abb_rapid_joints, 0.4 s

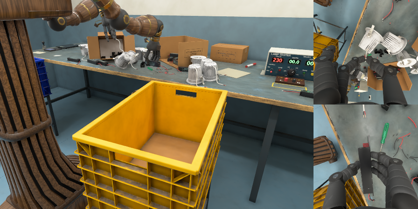R joints 40 2 47 16 -85 13, 672 -203 843, 3 25 -97, 96 -27 -3, 20, tips 0 -19 144, 23 18 147, 0 18 147, -23 18 146. L joints 34 -11 79 11 -105 -147, 643 71 984, 10 -35 -93, 92 39 -5, 0, tips 0 9 145, 23 -78 145, 0 -7 146, -23 -80 145. Torso joints 862. Camera -514 -956 1172, 78 47 -42, 51 -86 0
T_ROB_R: MoveAbsJ [40.0,2.1,46.7,15.9,-85.3,13.2], vmax, fine, tool0;
T_ROB_R: g_MoveTo 19.6;
T_ROB_R: Set_thumb [0.0,-19.3,143.9];
T_ROB_R: Set_index [23.0,17.8,146.5];
T_ROB_R: Set_middle [0.0,18.0,146.7];
T_ROB_R: Set_ring [-23.0,18.4,146.2];
T_ROB_L: MoveAbsJ [33.7,-10.7,78.8,11.1,-104.6,-147.3], vmax, fine, tool0;
T_ROB_L: g_MoveTo 0.0;
T_ROB_L: Set_thumb [0.0,8.6,144.6];
T_ROB_L: Set_index [23.0,-78.5,145.2];
T_ROB_L: Set_middle [0.0,-6.6,146.3];
T_ROB_L: Set_ring [-23.0,-79.8,144.6];
Set_torso [862.0];

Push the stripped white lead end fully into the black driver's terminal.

T_ROB_R: MoveAbsJ [39.8,2.1,46.9,15.9,-85.3,13.2], vmax, fine, tool0;
T_ROB_R: g_MoveTo 4.7;
T_ROB_R: Set_thumb [0.0,9.9,128.6];
T_ROB_R: Set_index [23.0,-0.1,139.5];
T_ROB_R: Set_middle [0.0,0.0,139.8];
T_ROB_R: Set_ring [-23.0,3.2,140.2];
T_ROB_L: MoveAbsJ [35.3,-11.4,80.6,11.6,-105.4,-144.7], vmax, fine, tool0;
T_ROB_L: g_MoveTo 0.1;
T_ROB_L: Set_thumb [0.0,-21.4,125.2];
T_ROB_L: Set_index [23.0,-78.4,145.3];
T_ROB_L: Set_middle [0.0,36.5,112.7];
T_ROB_L: Set_ring [-23.0,-79.6,144.7];
